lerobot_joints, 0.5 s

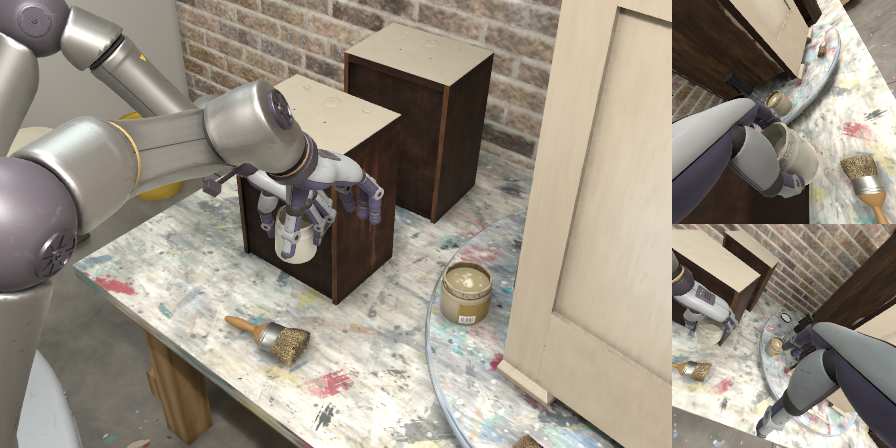R joints -35 22 106 -48 34 48, 515 -25 445, 0 0 -100, 95 30 0, 106, tips 16 -12 136, 28 115 137, 6 116 138, -18 116 134. L joints -3 32 115 -32 -2 -12, 569 201 250, 12 6 -99, -78 62 -5, 66, tips 17 -9 137, 26 -91 138, 6 -93 138, -15 -84 134. Camera 193 -695 1048, 35 70 -63, 89 -45 0
{"right_j1.pos": -35.5, "right_j2.pos": 22.4, "right_j3.pos": 106.3, "right_j4.pos": -47.6, "right_j5.pos": 34.3, "right_j6.pos": 47.8, "right_grip.pos": 100, "right_thumb_x.pos": 16.4, "right_thumb_y.pos": -12.2, "right_thumb_z.pos": 135.7, "right_index_x.pos": 28.4, "right_index_y.pos": 114.7, "right_index_z.pos": 137.3, "right_middle_x.pos": 5.5, "right_middle_y.pos": 115.8, "right_middle_z.pos": 137.9, "right_ring_x.pos": -17.6, "right_ring_y.pos": 115.8, "right_ring_z.pos": 133.9, "left_j1.pos": -2.9, "left_j2.pos": 32.1, "left_j3.pos": 115.1, "left_j4.pos": -32.2, "left_j5.pos": -1.8, "left_j6.pos": -11.8, "left_grip.pos": 63, "left_thumb_x.pos": 17.0, "left_thumb_y.pos": -9.1, "left_thumb_z.pos": 136.9, "left_index_x.pos": 26.2, "left_index_y.pos": -91.4, "left_index_z.pos": 137.8, "left_middle_x.pos": 5.5, "left_middle_y.pos": -92.7, "left_middle_z.pos": 137.9, "left_ring_x.pos": -14.8, "left_ring_y.pos": -84.2, "left_ring_z.pos": 133.7}

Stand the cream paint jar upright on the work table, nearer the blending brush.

{"right_j1.pos": -35.5, "right_j2.pos": 22.4, "right_j3.pos": 106.3, "right_j4.pos": -47.7, "right_j5.pos": 34.3, "right_j6.pos": 48.0, "right_grip.pos": 100, "right_thumb_x.pos": 16.4, "right_thumb_y.pos": -12.1, "right_thumb_z.pos": 135.7, "right_index_x.pos": 28.4, "right_index_y.pos": 114.7, "right_index_z.pos": 137.3, "right_middle_x.pos": 5.5, "right_middle_y.pos": 115.7, "right_middle_z.pos": 137.9, "right_ring_x.pos": -17.6, "right_ring_y.pos": 115.8, "right_ring_z.pos": 133.9, "left_j1.pos": 9.4, "left_j2.pos": 31.5, "left_j3.pos": 123.1, "left_j4.pos": -23.8, "left_j5.pos": -12.1, "left_j6.pos": -24.5, "left_grip.pos": 49, "left_thumb_x.pos": 17.8, "left_thumb_y.pos": -38.4, "left_thumb_z.pos": 132.8, "left_index_x.pos": 25.2, "left_index_y.pos": -76.0, "left_index_z.pos": 136.1, "left_middle_x.pos": 5.5, "left_middle_y.pos": -81.0, "left_middle_z.pos": 135.8, "left_ring_x.pos": -14.8, "left_ring_y.pos": -81.7, "left_ring_z.pos": 133.4}
